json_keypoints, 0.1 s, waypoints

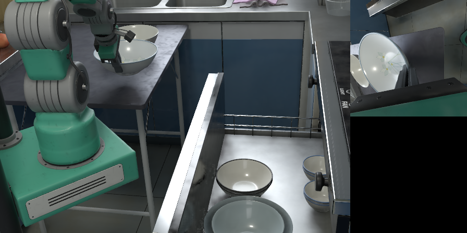R 372 354 415, 32 37 -87, -55 -67 -49, 3. Camera -216 -970 1011, 45 75 -48, 84 -54 -7
{"arm": {"points": [333.3, 309.6, 518.9, 378.6, 362.3, 420.4, 365.6, 346.6, 408.8]}}

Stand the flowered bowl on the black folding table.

{"arm": {"points": [298.2, 336.7, 496.2, 341.4, 389.2, 396.8, 330.2, 375.6, 386.9]}}
